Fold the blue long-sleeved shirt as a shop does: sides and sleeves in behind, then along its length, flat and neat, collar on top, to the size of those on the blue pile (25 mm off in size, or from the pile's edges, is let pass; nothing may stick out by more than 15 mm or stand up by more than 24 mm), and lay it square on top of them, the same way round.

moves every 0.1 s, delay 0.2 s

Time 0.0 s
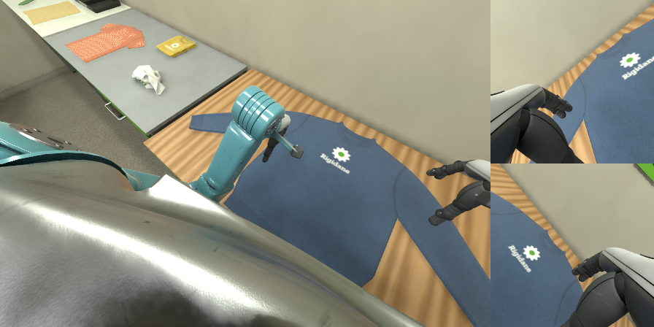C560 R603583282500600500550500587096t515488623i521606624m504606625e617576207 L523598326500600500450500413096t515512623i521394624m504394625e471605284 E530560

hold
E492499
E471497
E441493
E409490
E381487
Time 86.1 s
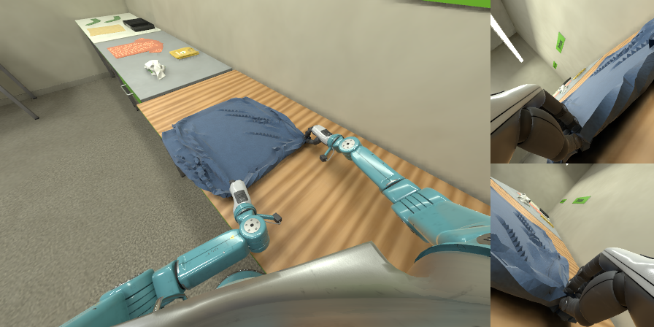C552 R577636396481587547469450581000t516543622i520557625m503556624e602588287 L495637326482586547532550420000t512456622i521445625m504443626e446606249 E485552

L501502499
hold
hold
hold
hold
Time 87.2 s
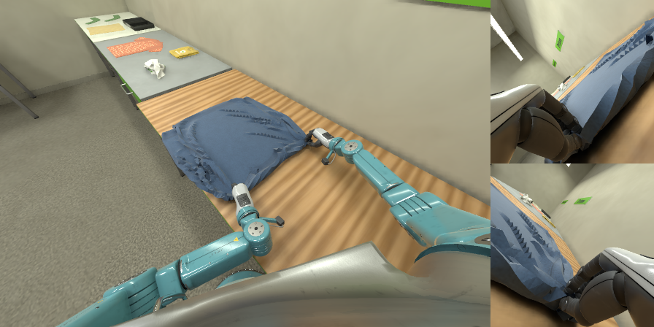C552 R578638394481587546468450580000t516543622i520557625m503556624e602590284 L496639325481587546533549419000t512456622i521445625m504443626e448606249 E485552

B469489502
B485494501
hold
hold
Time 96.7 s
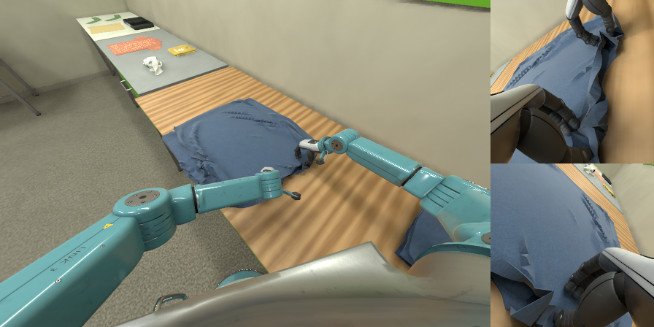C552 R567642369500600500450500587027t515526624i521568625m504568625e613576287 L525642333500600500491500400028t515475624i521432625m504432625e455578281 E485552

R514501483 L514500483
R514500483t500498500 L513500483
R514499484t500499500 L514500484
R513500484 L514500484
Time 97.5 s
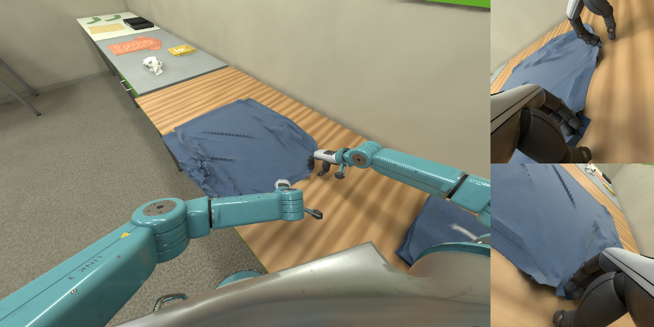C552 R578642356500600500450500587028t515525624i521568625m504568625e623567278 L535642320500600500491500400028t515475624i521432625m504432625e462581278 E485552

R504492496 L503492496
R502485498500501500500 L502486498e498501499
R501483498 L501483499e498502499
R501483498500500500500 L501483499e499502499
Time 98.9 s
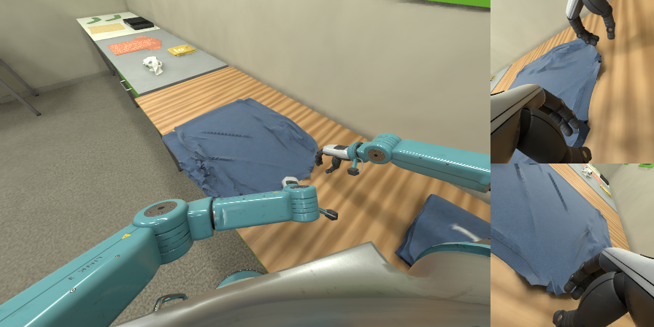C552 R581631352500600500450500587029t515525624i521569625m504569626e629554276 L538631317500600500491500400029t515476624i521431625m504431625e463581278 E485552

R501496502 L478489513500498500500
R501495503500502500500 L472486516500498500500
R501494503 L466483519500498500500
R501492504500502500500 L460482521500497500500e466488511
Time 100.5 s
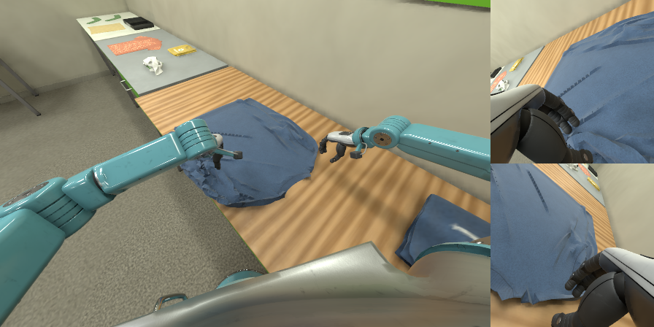C552 R583620358500600500460500592036t515521624i521572625m504572626e629551277 L477607342500600500505500400035t515479624i521428625m504428625e414569281 E485552

R502492505500503500500 L455499505500497500500
R501491505 L454500503500497500500
R501491504500502500500 L453500502500497501500
R501492504500502500500 L452501500500497500500
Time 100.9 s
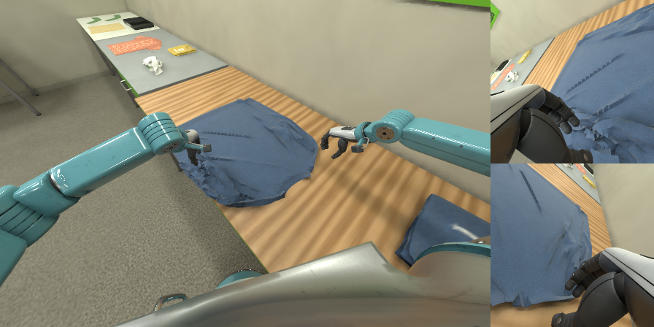C552 R583616360500600500463500593036t515521624i521572625m504572626e629551278 L458606345501600500510500400035t515479624i521428625m504428625e402566275 E485552

R501492504500502499500 L451501498500497500500e475492478
R501492505500502500500 L450501496500497500500e476491477
R502491505500503500500 L450500495500497500500e478492477
R502492505 L450502493500496500500e479493476
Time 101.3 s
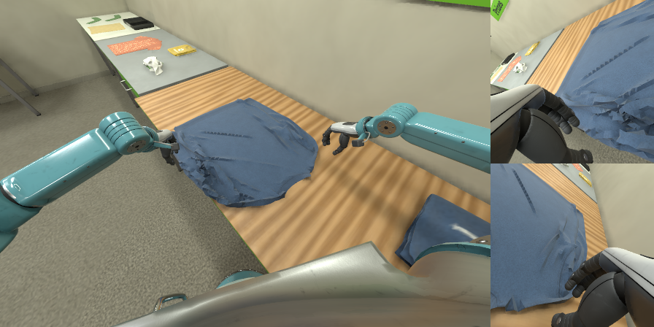C552 R584612363500600500466500594036t515521624i521572625m504572626e628551279 L435606345500600500515500401035t515479624i521428625m504428625e388564264 E485552

R501491505500502500500 L449501492500496500500
R501491504500502500500 L448501491500497500500
R501492504500503500500 L448502489500497500500
R501492504 L451503488500497500500
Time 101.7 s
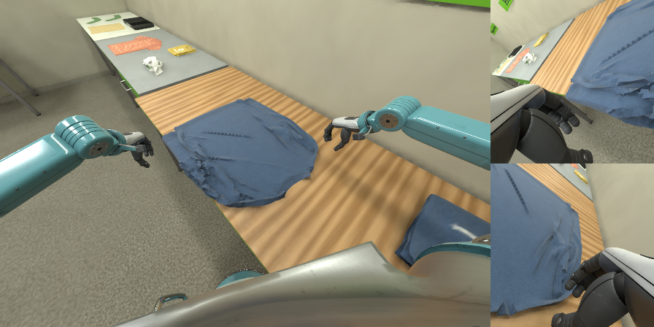C552 R584609364500600500469500595036t515521624i521572625m504572626e628551279 L416607342500600500519500402035t515479624i521428625m504428625e382561255 E485552

R501493504500502500500 L454503488500497501500
R501494504 L460503489500497501500
R501495503500502499500 L466503490
R501496502 L474501492500499500500
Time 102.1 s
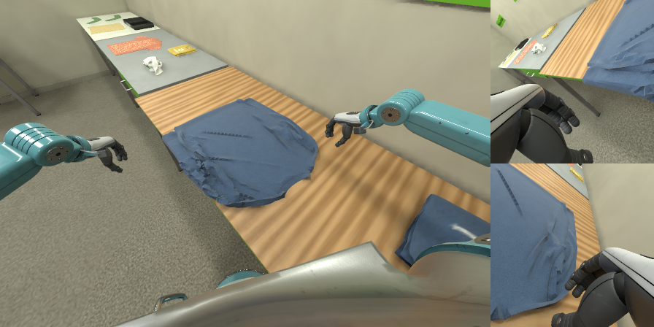C552 R585605366500600500472500596036t515521624i521572625m504572626e628551280 L395608337500600500523500403035t515479624i521428625m504428625e376558245 E485552

R501497502 L480501493500499500500
R501498501 L489501496
L496501499
hold
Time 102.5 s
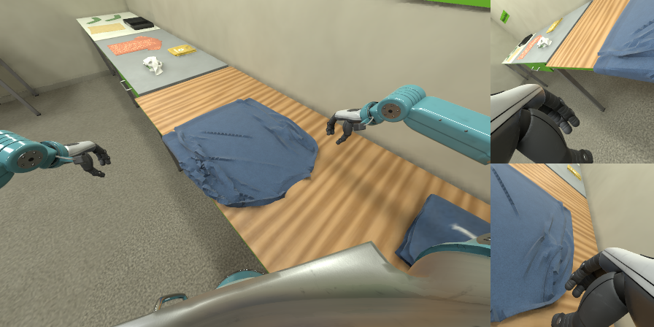C552 R585604367500600500474500596036t515521624i521572625m504572626e627552281 L383608334500600500525500403035t515479624i521428625m504428625e373557239 E485552

L500500500
hold
B501501499
B503504495
B506509489
B510515482
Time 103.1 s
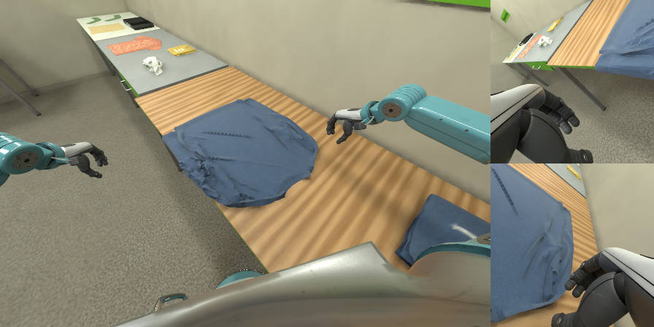C552 R585603367500600500473500596036t515521624i521572625m504572626e627552281 L382609333500600500525500403035t515479624i521428625m504428625e373557238 E485552

B515520475
B519525468
B523530461
B526535455
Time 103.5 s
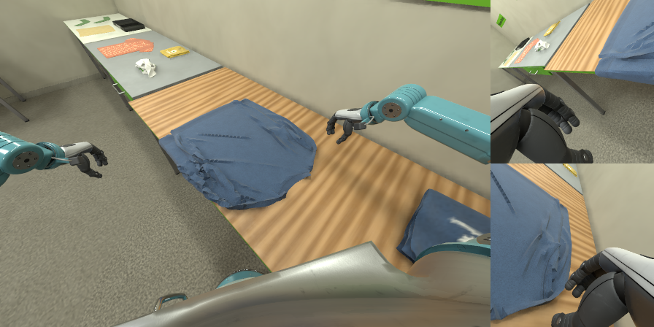C552 R585603367500600500473500596036t515521624i521572625m504572626e627552281 L382608334500600500525500403035t515479624i521428625m504428625e373557239 E485552

B530539450
B533542446
B536545441
B538548437
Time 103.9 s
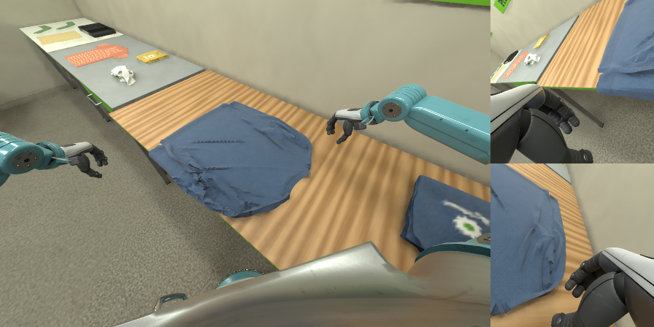C552 R585603367500600500473500596036t515521624i521572625m504572626e626552279 L382608334500600500525500403035t515479624i521428625m504428625e370557243 E485552

B540551434
B542553431
B543554429
B544555428
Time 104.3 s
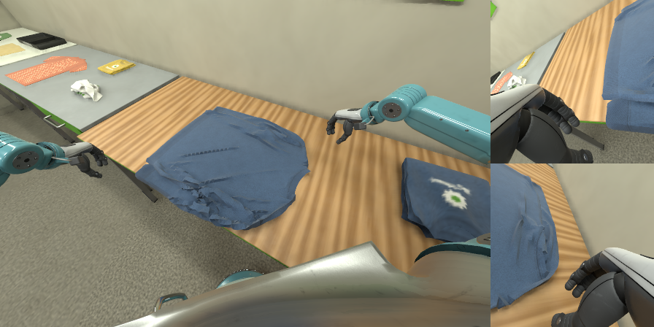C552 R585603367500600500473500596036t515521624i521572625m504572626e627552281 L382608334500600500525500403035t515479624i521428625m504428625e373557239 E485552

B545555427
R500500501 B545555427
B544555428
B543554430
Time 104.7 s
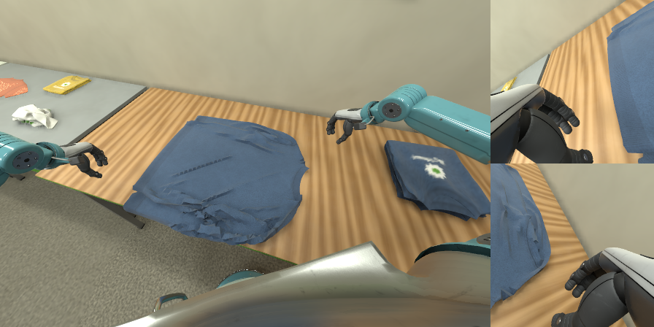C552 R585603367500600500473500596036t515521624i521572625m504572626e625552279 L382609334500600500525500403035t515479624i521428625m504428625e370557244 E485552

B541552432
B540550434
B538548438
B535545442
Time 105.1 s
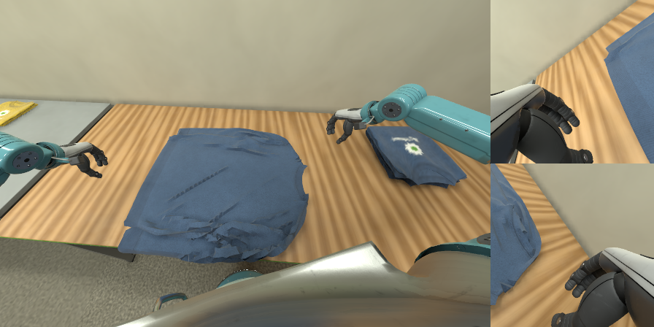C552 R585603367500600500473500596036t515521624i521572625m504572626e628552281 L382609333500600500525500403035t515479624i521428625m504428625e373557239 E485552

B532541446
B528537451
B525533457
B522529464
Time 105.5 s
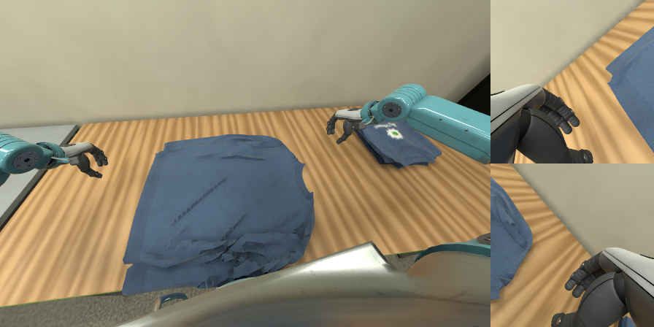C552 R585603367500600500473500596036t515521624i521572625m504572626e628552281 L382609333500600500525500403035t515479624i521428625m504428625e373557238 E485552

B518524470
B513518476
B509513483
B505508490
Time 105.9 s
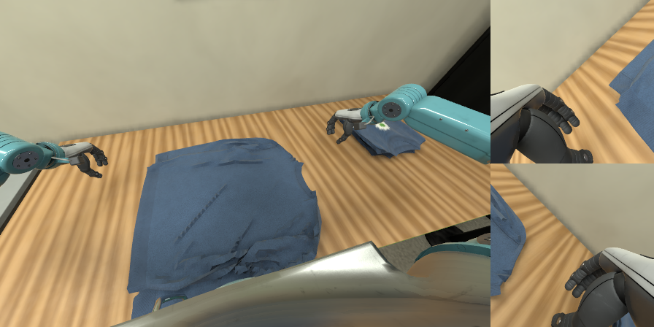C552 R585603367500600500473500596036t515521624i521572625m504572626e628552280 L382609333500600500525500403035t515479624i521428625m504428625e373557238 E485552

hold
hold
hold
hold
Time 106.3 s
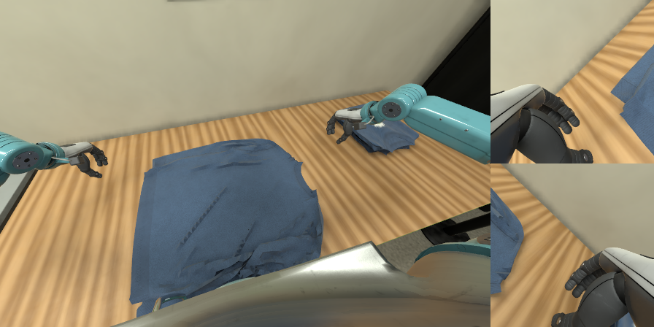C552 R585603367501600500473500596036t515521624i521572625m504572626e628552281 L382609333500600500525500403035t515479624i521428625m504428625e373557238 E485552

hold
E504501
E521504
E545509
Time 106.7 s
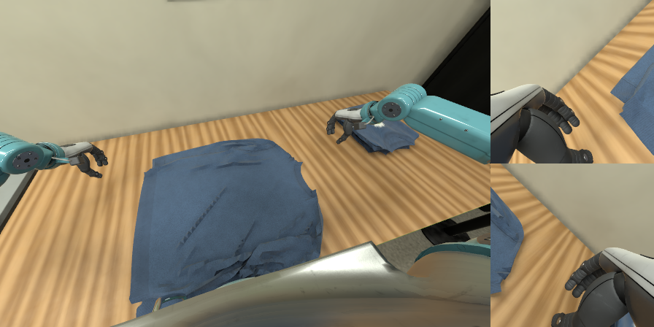C552 R585603367500600500473500596036t515521624i521572625m504572626e627552281 L382609333500600500525500403035t515479624i521428625m504428625e373557238 E485552

E560512
E553511
hold
hold
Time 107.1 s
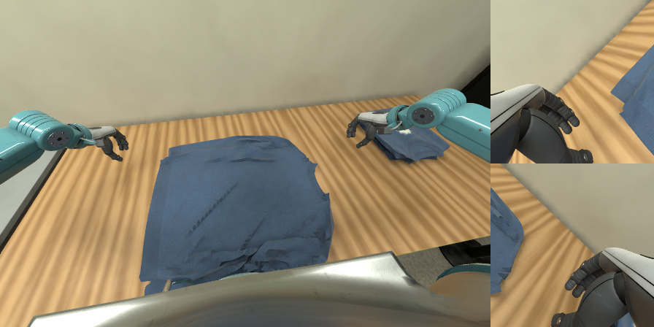C554 R608603350500600500492500600036t515521624i521572625m504572626e634552258 L402608354500600500507500400035t515479624i521428625m504428625e376556262 E496554

hold
hold
hold
hold
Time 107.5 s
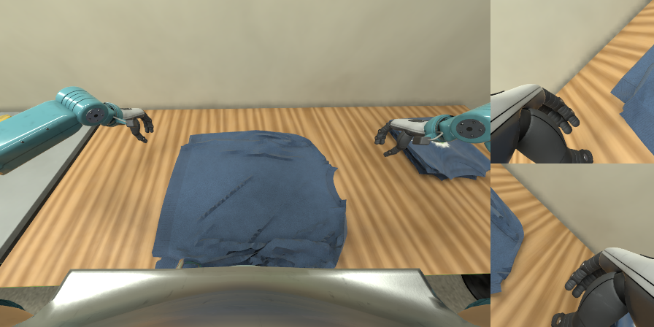C555 R617602342500600500499500600036t515521624i521572625m504572626e635551247 L412608362500600500500500400035t515479624i521428625m504428625e378556272 E500555

hold
R495500505t500501500i500499500m500499500 L503501503t500505500i500496500m500495500
R488500511 L507501506
R481502517 L511503511
R475503522 L513505514
R470504527 L516507516i500499500
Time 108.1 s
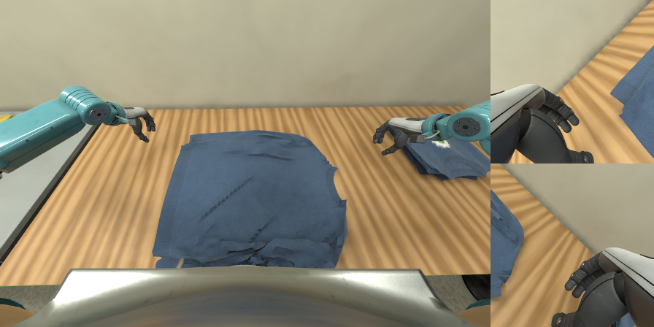C555 R614602344500600500499500600035t515522624i521572625m504572625e634555250 L413608363500600500499500400042t515482624i521425625m504424625e379556274 E500555

R468505529 L518507517500499500500
R468507529 L518508517
R469508528 L518510516
R470510527 L517511515
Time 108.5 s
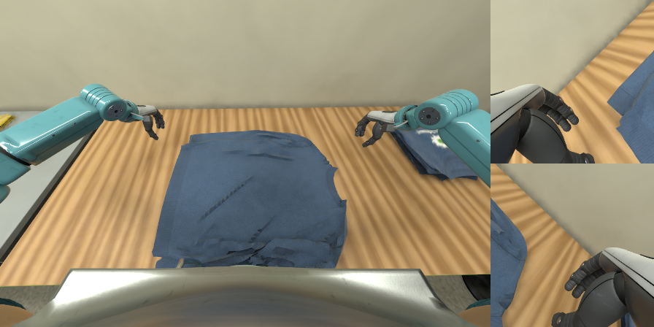C555 R603604355500600500499500600034t515522624i521571625m504571625e626566262 L419611369500600500500500400045t515483624i521423625m504423625e385559281 E500555

R470512526 L516512514
R471513525500499500500 L515512514
R473514524 L514513514
R474515523 L514514513500499500500
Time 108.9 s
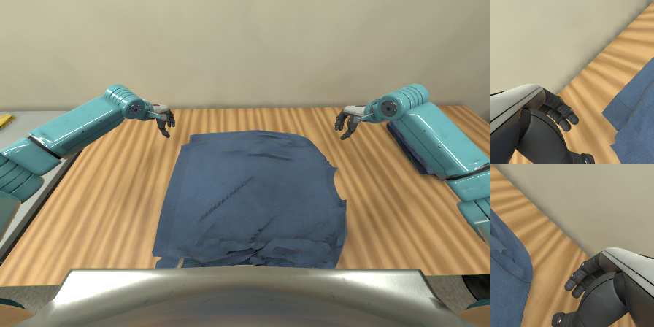C555 R590608366500600500499500600034t515522624i521571625m504571625e615572275 L427615376500600500500500400045t515483624i521423625m504423625e393563287 E500555

R475516522501500500500 L514515511
R476517521 L513515511
R477518520 L512515510
R477518519 L511515510
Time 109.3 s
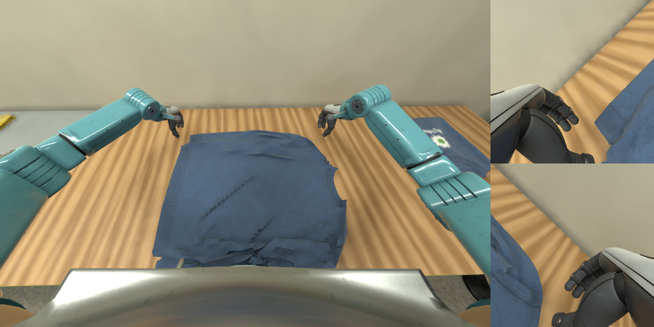C555 R579615376500600499499501600034t515522624i521571625m504571625e604575284 L433621381500600499501499400045t515483624i521423625m504423625e401565292 E500555

R478519519 L511516509
R479521518 L510518508501499500500
R481523516 L509519507
R484525514 L508519506
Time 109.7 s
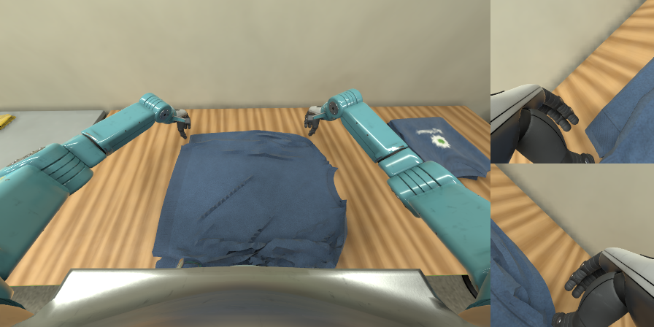C555 R568624386500600499499501600034t515522624i521571625m504571625e589576293 L438628386500600499501499400045t515483624i521423625m504423625e410569296 E500555

R486525512 L507518505
R490521508 L505514504
R493515505 L503509503
R497508503 L501505501
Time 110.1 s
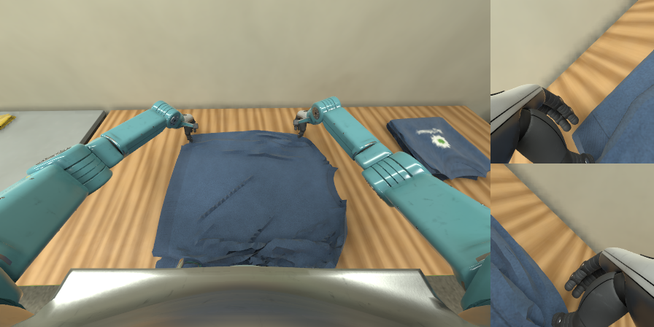C555 R562633391500600499499501600034t515522624i521571625m504571625e580576297 L441635388500600500502500400045t515483624i521423625m504423625e416571298 E500555

hold
hold
hold
R500501500 Lt500504500i500496500m500496500
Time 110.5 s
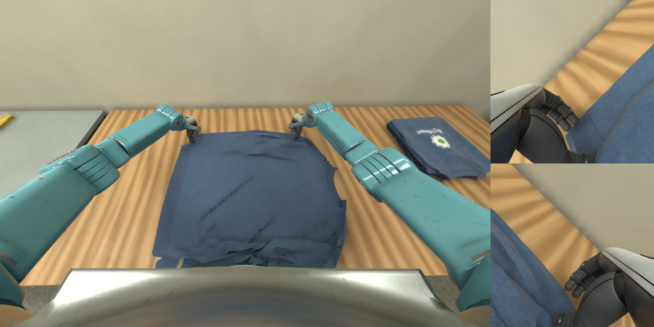C555 R560637392500600500499500600034t515522624i521571625m504571625e576575299 L442638389500600500502500400045t515483624i521423625m504423625e418572298 E500555

R500502500 L500502499
R500503500 L499503498
R500504500 L499503497
R499504500500499500500 L499503497i500499500
R500503500 L500503497
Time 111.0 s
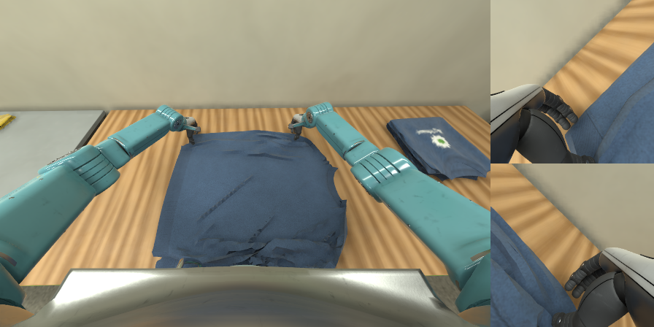C555 R560638392500600500499500600034t515522624i521571625m504571625e575575299 L442639389500600500502500400052t515487624i521420625m504419625e418572298 E500555

R500503500 L500503498
R500503500 L499502498
L499501499
hold
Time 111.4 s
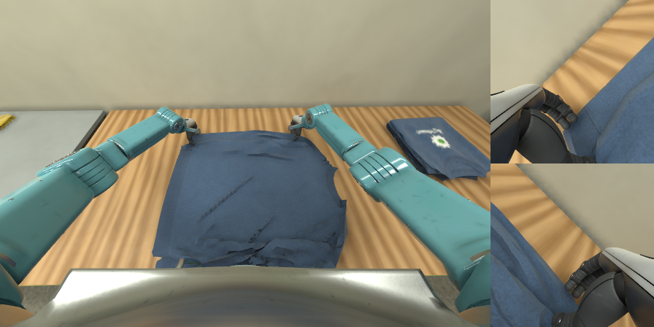C555 R560640392500600500498500600034t515522624i521571625m504571625e574575299 L441640387500600500502500400053t515487624i521419625m504419625e417573297 E500555

hold
L500501500
R500502500 L500502500
R500503500 L500503500
R500503500 L500503500
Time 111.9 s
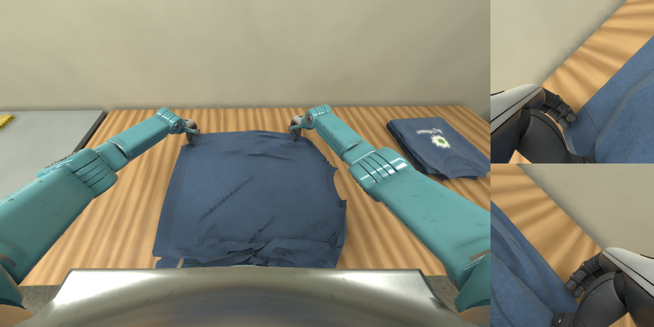C555 R560640392500600500498500600034t515522624i521571625m504571625e574575299 L441640387500600500502500400053t515487624i521419625m504419625e417573297 E500555

R500503500 L500504500
R500503500 L500504500
R500503500 L500504500
R499503501 Lt501501500
